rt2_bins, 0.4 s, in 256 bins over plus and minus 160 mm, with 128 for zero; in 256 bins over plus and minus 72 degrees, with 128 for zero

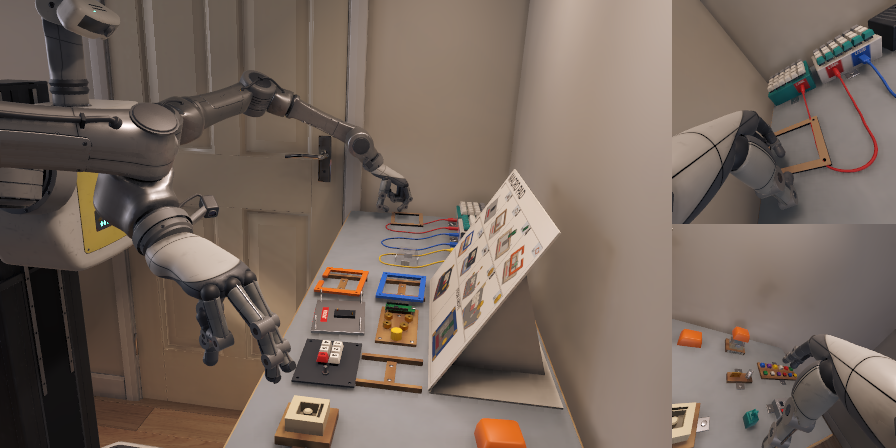R 530 -431 170, 30 -12 -95, 77 -55 32, 104, tips 9 -10 133, 26 112 135, 7 113 135, -11 43 72. L 611 680 28, 0 0 -100, -93 -37 0, 13, tips 16 -30 123, 18 -71 124, 7 -47 80, -11 -43 72. Base. Camera 708 -917 481, -16 94 -30, 98 18 2

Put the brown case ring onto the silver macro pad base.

0 128 128 128 128 128 128 0 128 128 128 128 128 128 128 128 128 128 128 128 128 128 115 128 128 129 221 128 128 128 128 128 128 128 128 128 128 128 128 128 128 128
